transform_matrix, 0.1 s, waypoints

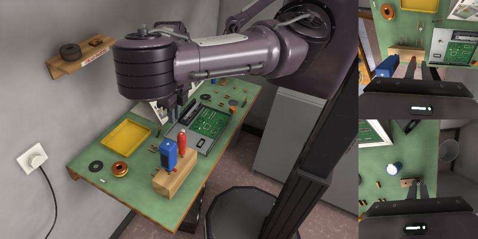R 403 -384 25, 0 -1 -100, -1 -100 1, 8. L 361 217 233, -1 0 -100, -3 -100 0, 17. Base. Camera 33 731 804, 37 -62 -69, -86 -51 -1
right matrix: 1.000 -0.008 0.000 0.403 -0.008 -1.000 -0.006 -0.384 0.000 0.006 -1.000 0.025; gripper: 0.008
left matrix: 1.000 -0.031 -0.005 0.361 -0.031 -1.000 0.000 0.217 -0.005 0.000 -1.000 0.233; gripper: 0.017
base: 0.000 0.000 0.000

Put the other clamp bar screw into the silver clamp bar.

right matrix: 1.000 -0.017 0.002 0.403 -0.017 -1.000 -0.006 -0.385 0.002 0.006 -1.000 0.035; gripper: 0.000
left matrix: 1.000 -0.031 -0.005 0.361 -0.031 -1.000 -0.002 0.217 -0.005 0.002 -1.000 0.245
base: 0.000 0.000 -0.001
